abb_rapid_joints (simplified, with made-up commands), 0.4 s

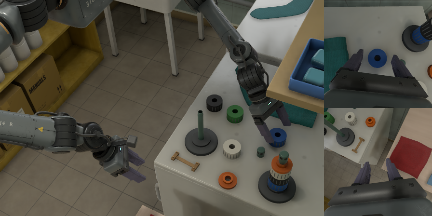R joints 80 88 -128 130 -15 -22 -109, 341 -309 1005, 44 30 -85, 57 -82 0, 46. L joints 30 16 -49 69 -17 -44 -129, 624 71 901, 58 -18 -80, -29 -96 0, 82. Torso joints 595. Base. Camera 790 -787 1991, -38 54 -75, 87 49 -9
T_ROB_R: MoveAbsJ [80.3,88.2,-127.8,129.7,-15.2,-21.9,-108.9], v10, fine, tool0;
T_ROB_R: g_MoveTo 45.5;
T_ROB_L: MoveAbsJ [30.2,15.8,-49.3,69.2,-16.9,-44.2,-129.2], v10, fine, tool0;
T_ROB_L: g_MoveTo 81.6;
Set_torso [595.4];
Set_base [0.0,0.0,0.0];

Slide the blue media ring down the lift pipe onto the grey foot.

T_ROB_R: MoveAbsJ [80.2,88.1,-127.9,129.6,-15.1,-21.9,-109.0], v10, fine, tool0;
T_ROB_L: MoveAbsJ [30.6,13.1,-50.3,61.8,-13.4,-39.5,-132.3], v80, fine, tool0;
T_ROB_L: g_MoveTo 51.6;
Set_base [0.0,-0.1,0.0];
